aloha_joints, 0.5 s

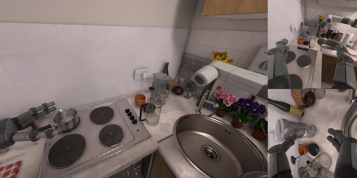R joints 63 103 -54 102 -107 57 6, 517 -637 236, 61 -33 -72, -79 -15 -59, 84, tips 0 -51 146, 12 50 146, -12 50 146. L joints 24 23 -5 117 -83 71 -130, 460 66 330, 20 -98 -7, -98 -21 6, 126, tips 0 75 145, 12 -74 147, -12 -74 147. Torso joints 297. Camera 117 -44 600, 76 -41 -51, -46 -89 3
[0.415, 0.399, -0.079, 2.036, -1.443, 1.234, -2.266, 1.00, 0.000, 0.075, 0.145, 0.012, -0.074, 0.147, -0.012, -0.074, 0.147, 1.098, 1.797, -0.941, 1.781, -1.867, 0.989, 0.108, 0.67, 0.000, -0.051, 0.146, 0.012, 0.050, 0.146, -0.012, 0.050, 0.146, 0.297]

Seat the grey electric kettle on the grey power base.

[0.415, 0.399, -0.079, 2.037, -1.444, 1.233, -2.265, 1.00, 0.000, 0.075, 0.145, 0.012, -0.074, 0.147, -0.012, -0.074, 0.147, 1.099, 1.807, -0.942, 1.785, -1.857, 0.988, 0.103, 0.67, 0.000, -0.051, 0.146, 0.012, 0.049, 0.146, -0.012, 0.049, 0.146, 0.297]
